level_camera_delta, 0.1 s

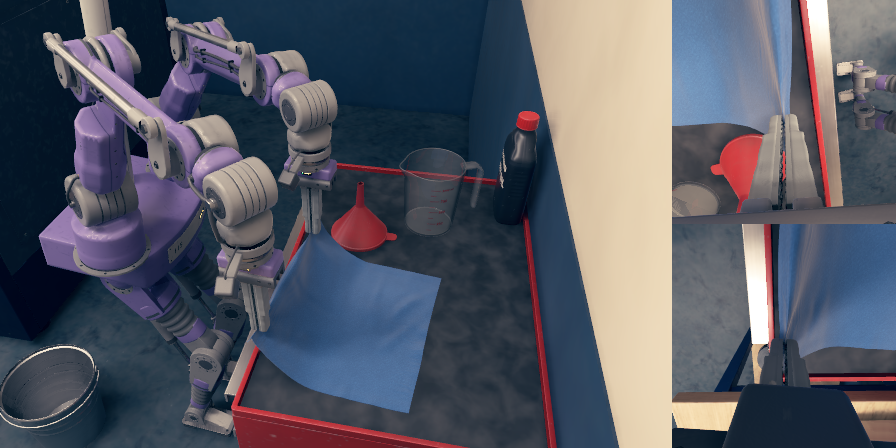R -117 618 531, 0 100 0, 96 -1 -29, 2. L -45 619 758, 0 100 0, -96 0 29, 2. Camera 712, 0 63 78, 100 1 0

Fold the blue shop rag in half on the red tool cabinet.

R481469506500500500501 L481469506500500500501
